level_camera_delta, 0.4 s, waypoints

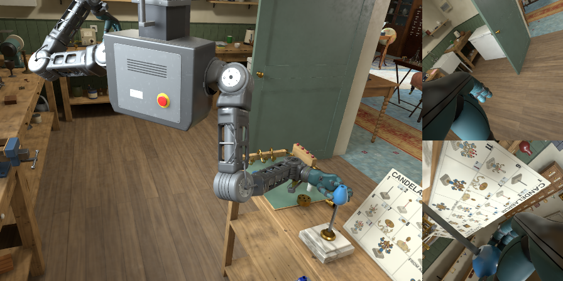R 480 635 867, 11 -14 -98, 99 4 10, 44, tips 15 16 124, 24 75 125, 6 74 126, -10 43 56. L -450 290 1551, 0 100 0, -44 0 -90, 96, tips 15 12 123, 21 -106 124, 4 -106 125, -13 -107 122. Base. Camera 861, 3 46 89, 100 -6 0

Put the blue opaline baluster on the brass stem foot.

R501566501500500500485t501520497i499491499m500490498r500500500 L500500500 B500500500
